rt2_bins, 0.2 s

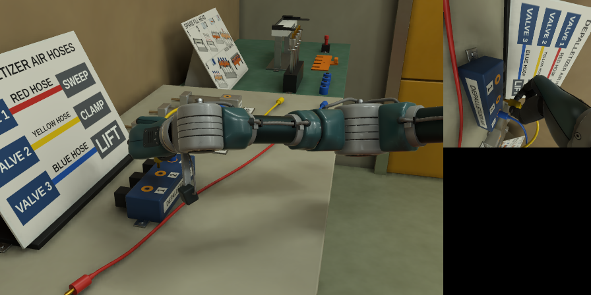R 699 -361 948, 3 -84 -54, 100 4 -1, 5, tips 17 33 124, 15 61 125, 7 45 62, -10 43 56, -22 42 51. Base. Camera 484 447 1332, 10 -91 -41, -99 -10 -1

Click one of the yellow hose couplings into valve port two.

0 128 125 121 126 133 128 255 128 128 128 128 128 128 128 128 128 128 128 128 128 128 128 128 128 128
